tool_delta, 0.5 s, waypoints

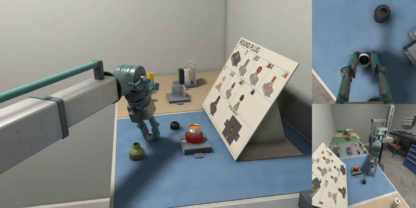R -44 443 898, 18 92 34, 88 0 -47, 29. Camera 1348, -2 36 93, 100 6 0

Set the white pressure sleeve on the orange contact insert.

R507502485500500500492
